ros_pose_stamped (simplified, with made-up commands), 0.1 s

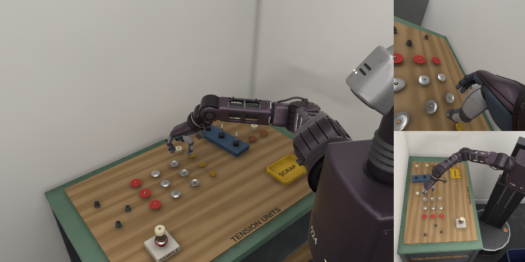R 333 -558 95, 0 -1 -100, 90 -43 0, 44, tips 13 11 104, 20 68 105, 5 68 105, -8 34 55, -18 32 50. Base. Camera 377 370 837, -8 -81 -58, -99 12 -2
pose: {position: {x: 0.3332, y: -0.5581, z: 0.0947}, orientation: {x: 0.845, y: 0.534, z: -0.001, w: 0.004}}
gripper: {position: 0.0440}
thumb: {thumb_x: 0.0125, thumb_y: 0.0110, thumb_z: 0.1044}
index: {index_x: 0.0199, index_y: 0.0676, index_z: 0.1051}
middle: {middle_x: 0.0048, middle_y: 0.0676, middle_z: 0.1049}
ring: {ring_x: -0.0082, ring_y: 0.0336, ring_z: 0.0550}
little: {little_x: -0.0179, little_y: 0.0325, little_z: 0.0499}
base: {forward: 0.0000, left: 0.0000, turn_left: 0.000}

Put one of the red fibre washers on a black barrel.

pose: {position: {x: 0.3628, y: -0.5102, z: 0.0873}, orientation: {x: 0.804, y: 0.595, z: -0.002, w: -0.001}}
gripper: {position: 0.0439}
thumb: {thumb_x: 0.0126, thumb_y: 0.0110, thumb_z: 0.1044}
index: {index_x: 0.0199, index_y: 0.0677, index_z: 0.1051}
middle: {middle_x: 0.0047, middle_y: 0.0676, middle_z: 0.1048}
ring: {ring_x: -0.0082, ring_y: 0.0336, ring_z: 0.0552}
little: {little_x: -0.0174, little_y: 0.0325, little_z: 0.0492}
base: {forward: -0.0001, left: -0.0001, turn_left: 0.000}
